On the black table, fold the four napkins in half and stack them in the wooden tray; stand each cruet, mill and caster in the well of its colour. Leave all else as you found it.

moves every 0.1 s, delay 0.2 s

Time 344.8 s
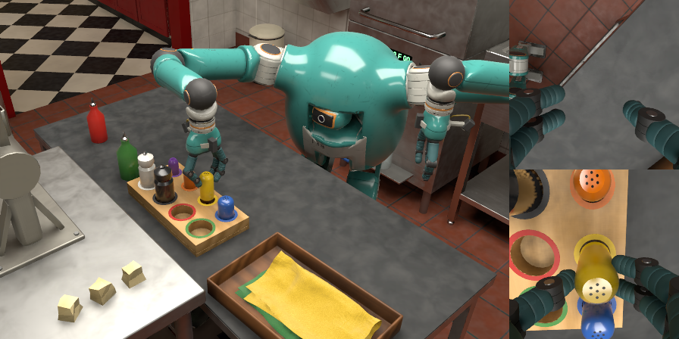C536 R471701524500600501574499567028t500478645i512523647m488523646e442655592 L602682513500600500486500401049t500534645i512467646m488467646e669642540

R500504500
R500504500
hold
R500501500
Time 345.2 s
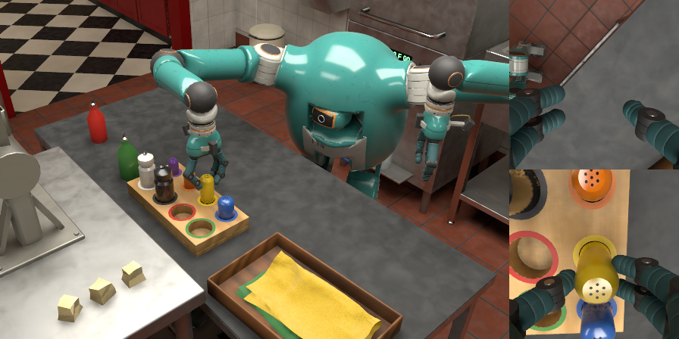C536 R471703524500600501574499567028t500478645i512523647m488523646e442656592 L602682513500600500486500401049t500534645i512467646m488467646e669642540

hold
hold
R500502500
R500504500t500511497m500491497
R500506500
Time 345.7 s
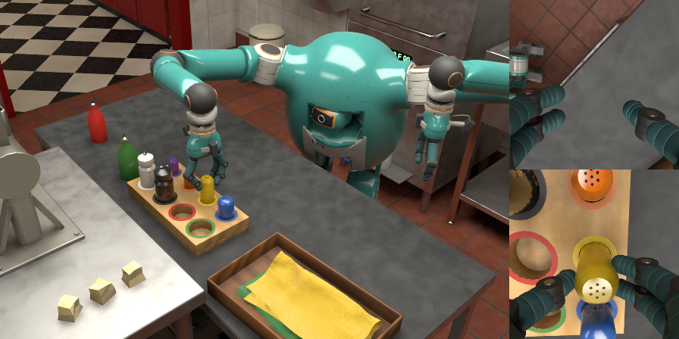C536 R471703524500600501574499567028t500478645i512523647m488523646e442656592 L602682513500600500486500401049t500534645i512467646m488467646e669642540

R500507500
R500506501
R500505501
R500505500
